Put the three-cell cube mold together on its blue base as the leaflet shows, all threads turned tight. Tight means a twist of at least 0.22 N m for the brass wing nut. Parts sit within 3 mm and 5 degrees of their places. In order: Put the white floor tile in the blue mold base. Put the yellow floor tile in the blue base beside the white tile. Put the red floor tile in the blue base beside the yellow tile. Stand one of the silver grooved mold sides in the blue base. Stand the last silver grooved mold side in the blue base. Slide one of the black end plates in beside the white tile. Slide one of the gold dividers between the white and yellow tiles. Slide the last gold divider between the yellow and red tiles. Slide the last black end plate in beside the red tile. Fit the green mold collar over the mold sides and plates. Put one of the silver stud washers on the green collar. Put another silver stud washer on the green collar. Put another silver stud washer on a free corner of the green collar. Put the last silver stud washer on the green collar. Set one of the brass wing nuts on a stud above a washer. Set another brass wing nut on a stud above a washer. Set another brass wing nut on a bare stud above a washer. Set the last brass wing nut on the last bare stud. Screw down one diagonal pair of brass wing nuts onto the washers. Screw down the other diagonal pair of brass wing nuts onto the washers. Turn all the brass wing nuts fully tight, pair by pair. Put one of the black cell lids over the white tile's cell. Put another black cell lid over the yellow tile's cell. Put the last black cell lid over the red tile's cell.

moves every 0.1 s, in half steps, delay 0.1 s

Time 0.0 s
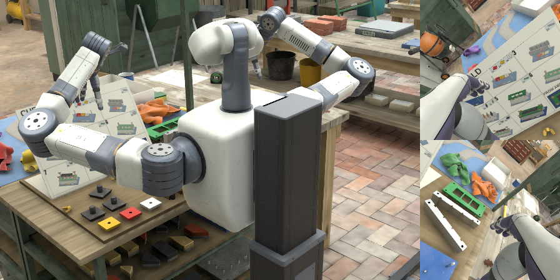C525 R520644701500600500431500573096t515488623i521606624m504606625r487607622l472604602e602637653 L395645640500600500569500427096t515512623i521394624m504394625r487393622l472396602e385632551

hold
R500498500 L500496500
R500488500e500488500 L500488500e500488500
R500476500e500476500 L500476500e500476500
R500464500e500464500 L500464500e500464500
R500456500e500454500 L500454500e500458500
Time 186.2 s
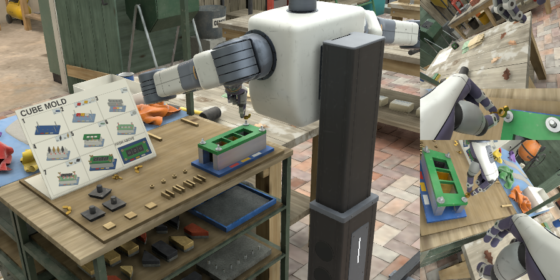C525 R562667721500600500400500510034t515522625i524571625m506572625r490540566l478539560e657612681 L516683701505600504482505402000t515462624i517448626m506455564r490458558l478459552e451626616

L500510500
L500510500
L500510500
L500510500
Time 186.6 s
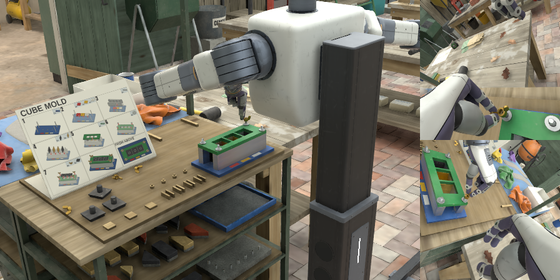C525 R562667720500600500400500509034t515522625i524571625m506572625r490540566l478539560e657612681 L516685701505600504482505402000t515462624i517448626m506455564r490458558l478459552e452627615

L500510500
L500506500t502492497i501507498r500499499
hold
hold
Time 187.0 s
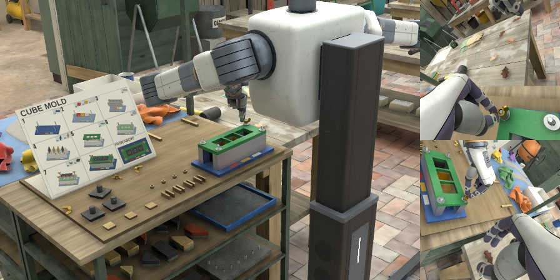C525 R562667720500600500400500509034t515522625i524571625m506572625r490540566l478539560e657612681 L516687701505600504482505402000t515462624i516448626m506455564r490458558l478459552e452628615

Lt501496499i501504499
Lt500500501i500499500r500501500
Lt500502500i500498500
Lt500504500i499495500
Lt500510499i498486499m500501502r500500502l500500502
Lt501510500i498483499m500501505r500502503l501502503
Lt500505500i499488498m500500506r500501506l501502503
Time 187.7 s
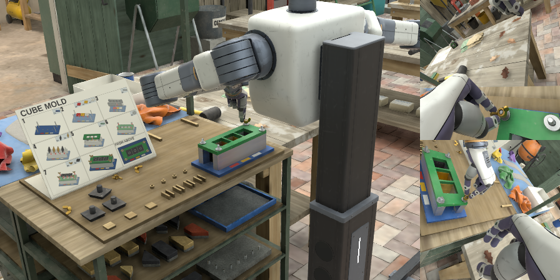C525 R562667720500600500400500509034t515522625i524571625m506572625r490540566l478539560e657612681 L516687701505600504482505402002t515467624i516444627m506455565r490459558l478459552e452628615

Li499496500l500501502
Lt500499500i500502500m500500502r500500504l500500502
Lt500499500m500500502
L494492497i500502500m500500502r500500502l500500502
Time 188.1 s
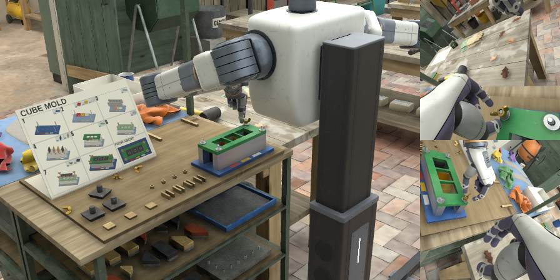C525 R562667720500600500400500509034t515522625i524571625m506572625r490540566l478539560e657612681 L516687701505600504482505402013t515472624i515433625m506456570r490460564l478460556e452628615

L487480492500496500500m500500502
L460482479498482500500m500500502r500500501l500500502e472490479
L424500461498466502500e459504453
L393518446498452502500l501500501e451518430
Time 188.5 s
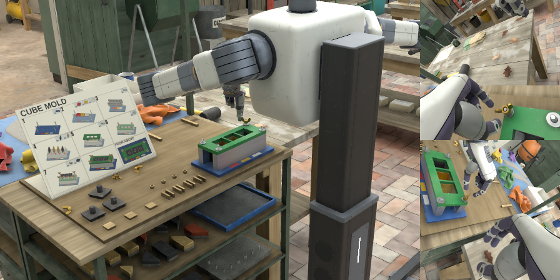C525 R562667721500600500400500509034t515522625i524571625m506572625r490540566l478539560e657612681 L513684700505600504486505401011t515472624i515435625m507456573r490460566l478461558e449627613

L382526439498448502500m500500501l501500501e452522420
L378528438498446502500e458518423
L378528438498446502500e462516421
L380526440498446502500e468514426
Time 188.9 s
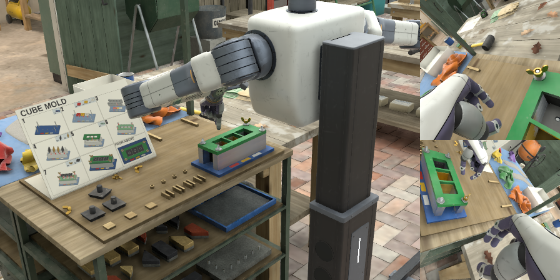C525 R562667720500600500400500509034t515522625i524571625m506572625r490540566l478539560e657612681 L490689688503600504521504402011t515472624i515435625m507456574r490460566l479461559e440631599

L380526440496446502500e474510429
L380528438496446502500e477506433
L378528438496446502500e481504436
L378528438496448502500e483504440
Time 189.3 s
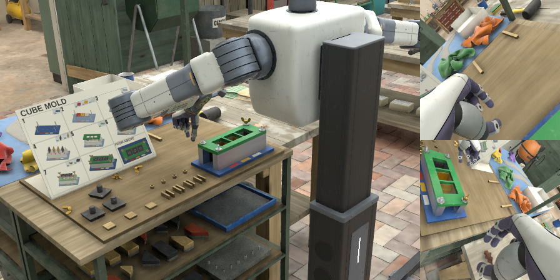C525 R562667720500600500400500510034t515522625i524571625m506572625r490540566l478539560e657612681 L466694676501600503555502417011t515472624i515435625m507456574r490460566l479461559e434633584

L378526440498448500500e486500446
L382526441498448500500e489498453
L382526441498446500500e492498459
L397522448496454500500
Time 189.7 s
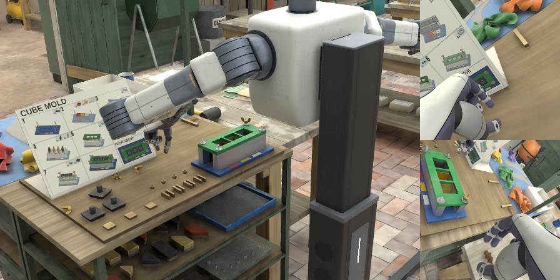C525 R562667720500600500400500510034t515522625i524571625m506572625r490540566l478539560e657612681 L441699664500600501582501442011t515472624i515435625m507456574r490460566l479461559e431633572

L420518459498466500500
L450510476498478502500
L477504489
L496500500
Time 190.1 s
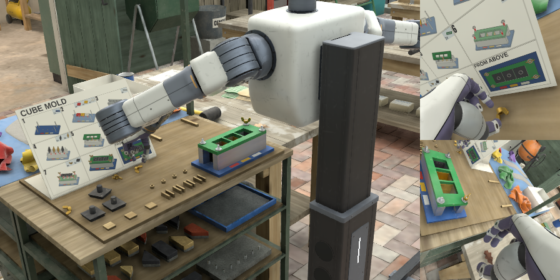C525 R562667720500600500400500509034t515522625i524571625m506572625r490540566l478539560e657612681 L424703655500600500594500465011t515472624i515435625m507456574r490460566l479461559e430633567

L500500500500500500500
hold
L502502500
L510514503
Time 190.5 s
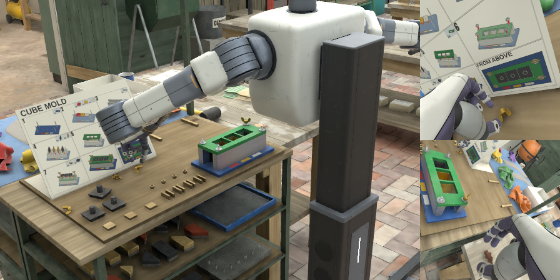C525 R562667720500600500400500509034t515522625i524571625m506572625r490540566l478539560e657612681 L424703655500600500594500466011t515472624i515435625m507456574r490460566l479461559e430633567

L518526504502500500500
L516530502
L506524501
hold
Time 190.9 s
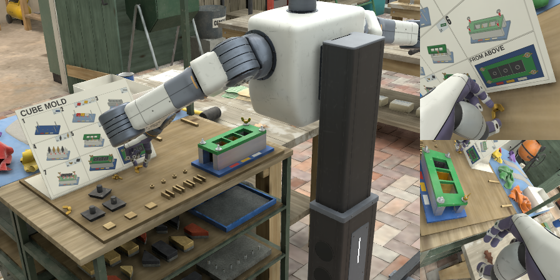C525 R562667721500600500400500509034t515522625i524571625m506572625r490540566l478539560e657612681 L426708655500600500594500466011t515472624i515435625m507456574r490460566l479461559e432636568

L500506500
L496506500
L492506503
L487506505
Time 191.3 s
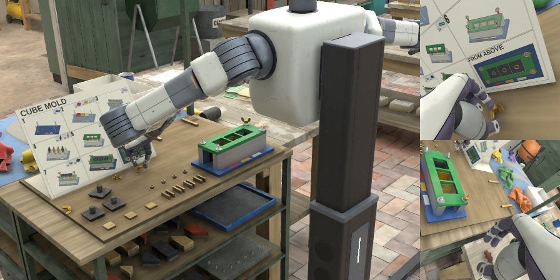C525 R562667720500600500400500509034t515522625i524571625m506572625r490540566l478539560e657612681 L426708656500600501594501466010t515472624i515437625m507456574r490460566l479461559e432636568

L487508505i500498501
L490508503
L490506503
L492504503
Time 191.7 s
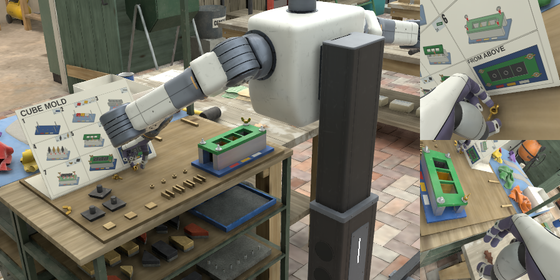C525 R562667720500600500400500509034t515522625i524571625m506572625r490540566l478539560e657612681 L423709656500600501594500466012t515472624i515434626m507456574r490460566l479461559e432636569

L494500503e497494508
L496484502500498500500e494488503
L496470500500494500500i500501499e492484501
L493470493500474500500
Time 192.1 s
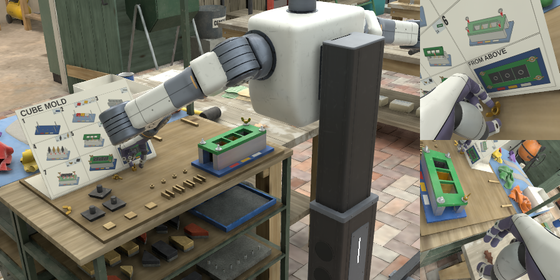C525 R562667721500600500400500509034t515522625i524571625m506572625r490540566l478539560e657612681 L422708657500600500594500467011t515472624i515435626m507456574r490460566l479461559e432635569

L491482487500456500500
L491492487500452500500
L493498489498462500500
L494500495498478500500
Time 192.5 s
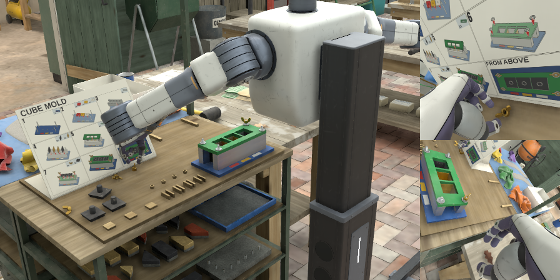C525 R562667720500600500400500509034t515522625i524571625m506572625r490540566l478539560e657612681 L420704655500600501600500493011t515472624i515435625m507456574r490460566l479461559e433636572

hold
hold
hold
L500508500500504500500
L500516500500506500500
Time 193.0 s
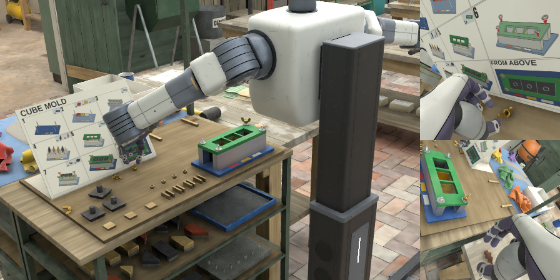C525 R562667720500600500400500509034t515522625i524571625m506572625r490540566l478539560e657612681 L420704654500600500600500500011t515472624i515435625m507456574r490460566l479461559e433637573

L500522498
L500520500
L500520500
L500518500
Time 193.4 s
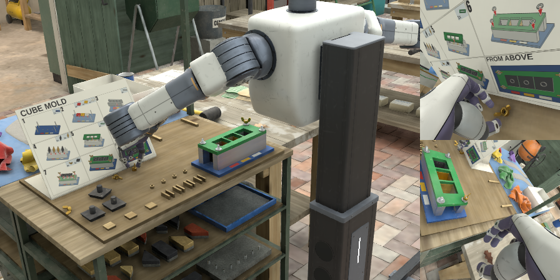C525 R562667720500600500400500509034t515522625i524571625m506572625r490540566l478539560e657612681 L420708654500600500600500497011t515472624i515435625m507456574r490460566l479461559e434638573

hold
hold
L500500500
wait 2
Lt500495500i500503501
hold
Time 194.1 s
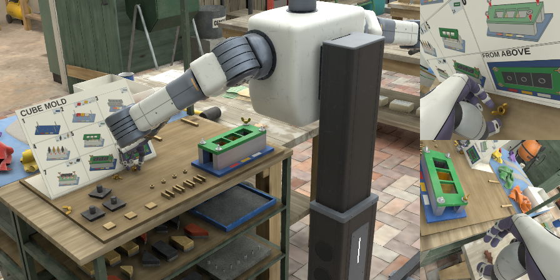C525 R562667720500600500400500509034t515522625i524571625m506572625r490540566l478539560e657612681 L420710654500600500600500497011t515472624i515435625m507456574r490460566l479461559e435639573

Lt500495500i500505500
Lt500495500i501507500
Lt500495500i501507500
Lt500495500i501506500
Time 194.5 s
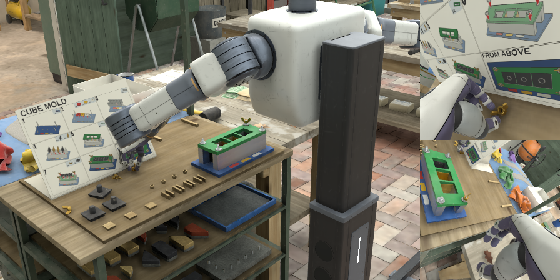C525 R562667720500600500400500509034t515522625i524571625m506572625r490540566l478539560e657612681 L420710654500600500600500497002t515466625i516441626m507456574r490460566l479461559e435639573

Lt500495500i501506499
Lt500495500
Lt500497499
Lt501493497i501508497m500501498r500500498l500500498
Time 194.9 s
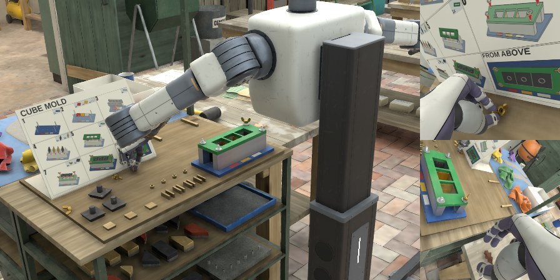C525 R562667720500600500400500509034t515522625i524571625m506572625r490540566l478539560e657612681 L420710654500600500600500497000t515461625i517446626m507456574r490460566l479461559e435639573

L500488500500502500500i501509497m500500497r500500497
L502468500t501492497i501509497m500500497l501500497e486480496
L516442504500508500500m500500497r500500497
L541422513500518500500m500500497r500500497l501499498
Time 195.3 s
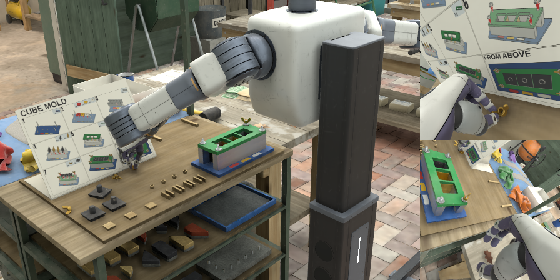C525 R562667720500600500400500509034t515522625i524571625m506572625r490540566l478539560e657612681 L420707654500600500600500496000t515461624i516447626m507456571r490460563l479460557e434637573

L574424522500532500500m500500497l500500498
L601446531500546500500m500500497r500500497l500500498
L621468535500554500500e502494522
L627476538500558500500m500500497r500499498l500499498e505496531
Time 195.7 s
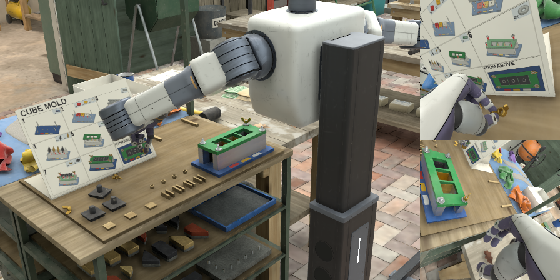C525 R562667720500600500400500509034t515522625i524571625m506572625r490540566l478539560e657612681 L433694658500600500597500476000t515461624i516447626m507456568r490460560l479460555e431633573

L625478538498556500500e508498537
L625480538498556498500e511500544
L627478538500556498500m500499499r500499499e515498548
L625478536500558500500e517498550
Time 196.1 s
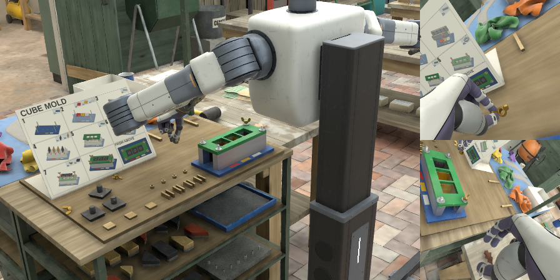C525 R562667720500600500400500509034t515522625i524571625m506572625r490540566l478539560e657612681 L458689666500600500581500441000t515461624i516447626m507456565r490459558l478459553e433633581

L625478538500558500500e520496557
L625478538500556498500e523494561
L625478538500556498500e527492563
L625478538500556500500e533490568
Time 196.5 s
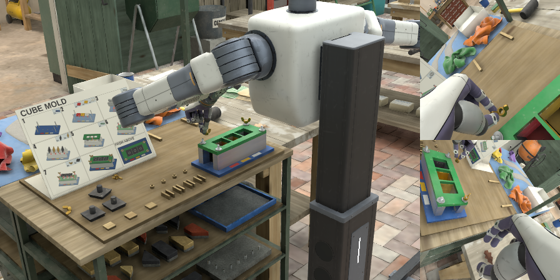C525 R562667720500600500400500509034t515522625i524571625m506572625r490540566l478539560e657612681 L483685673499600500551500414000t515461624i516447626m507455564r490459558l478459553e437632592

L625478536500558500500e537488568
L625476538500558498500e541486569
L623478536500556498500e545484569
L621478535500554500500e551482570
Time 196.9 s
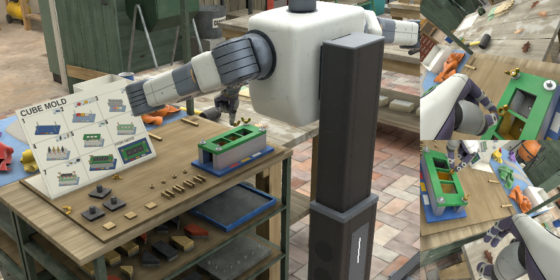C525 R562667720500600500400500509034t515522625i524571625m506572625r490540566l478539560e657612681 L508680680499600500514500401000t515461624i516447626m507455564r490459558l478459553e444630606

L599490529500544500500e546488555
L564510521500530498500e535500532
L531522509500514498500
hold
